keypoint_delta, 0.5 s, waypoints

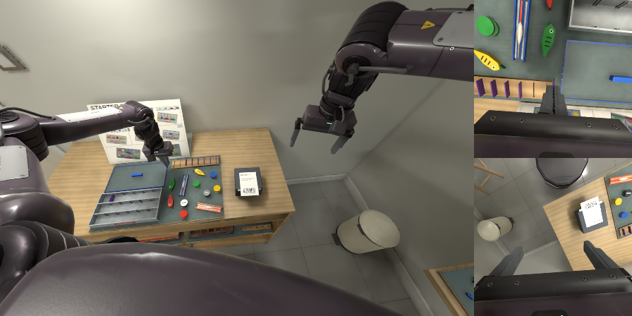R 227 365 322, 0 100 0, -97 0 23, 110. L -336 628 448, 0 100 0, -99 0 -11, 1. Base. Camera 1553, 0 80 60, 100 0 0

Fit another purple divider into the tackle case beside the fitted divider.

R500500500 L355507373504500500495500499 B500500500
